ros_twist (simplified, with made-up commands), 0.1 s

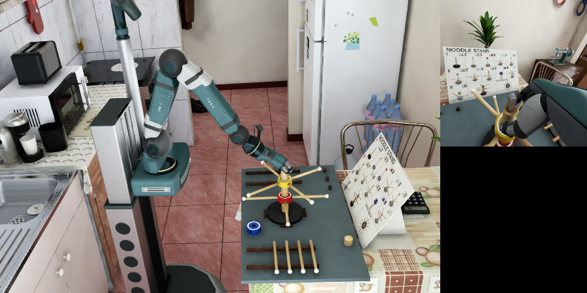R 548 -3 234, 33 41 -85, 77 -64 -1, 23, tips 15 20 124, 15 73 125, 6 43 74. Base. Camera 531 -1474 1192, -13 86 -50, 99 11 -8

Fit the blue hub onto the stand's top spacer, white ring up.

twist: {linear: {x: -0.060, y: -0.071, z: 0.044}, angular: {x: -0.01, y: 0.00, z: -0.18}}
gripper: {position: 0.040}
thumb: {thumb_x: 0.000, thumb_y: -0.086, thumb_z: 0.000}
index: {index_x: 0.000, index_y: 0.082, index_z: 0.000}
middle: {middle_x: 0.000, middle_y: 0.000, middle_z: 0.000}
cmd_vel: {linear: {x: 0.000, y: 0.000}, angular: {z: 0.00}}
